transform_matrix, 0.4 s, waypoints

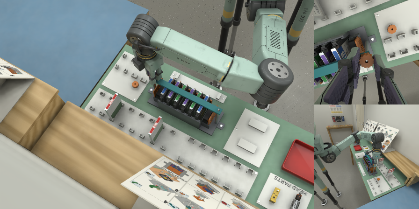R 578 -266 141, 0 0 -100, -46 -89 0, 23. Base. Camera 1029 35 1146, -33 -22 -92, -39 92 -9
matrix: 0.886 -0.464 -0.001 0.578 -0.464 -0.886 0.001 -0.266 -0.001 -0.001 -1.000 0.141; gripper: 0.023
base: 0.000 0.000 0.000

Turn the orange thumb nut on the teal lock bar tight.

matrix: 0.299 -0.954 0.000 0.578 -0.954 -0.299 0.002 -0.266 -0.002 -0.001 -1.000 0.142; gripper: 0.000
base: 0.000 0.000 0.001
